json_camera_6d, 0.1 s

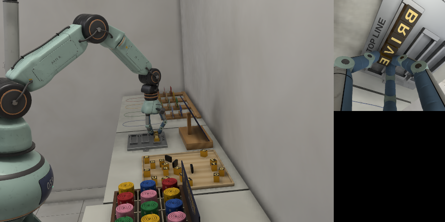R -61 91 1578, 5 96 28, -100 6 -3, 15, tips 0 -26 146, 8 6 147, -7 7 148. Base. Camera 1326, -6 -96 -25
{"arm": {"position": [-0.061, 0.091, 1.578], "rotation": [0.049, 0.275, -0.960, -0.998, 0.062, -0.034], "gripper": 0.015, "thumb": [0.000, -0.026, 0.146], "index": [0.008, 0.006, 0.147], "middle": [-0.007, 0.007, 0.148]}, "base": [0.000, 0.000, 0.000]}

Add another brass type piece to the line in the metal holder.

{"arm": {"position": [-0.060, 0.095, 1.577], "rotation": [0.049, 0.275, -0.960, -0.998, 0.062, -0.033], "gripper": 0.000, "thumb": [0.000, -0.013, 0.141], "index": [0.005, -0.003, 0.144], "middle": [-0.005, -0.003, 0.145]}, "base": [0.000, 0.000, 0.000]}
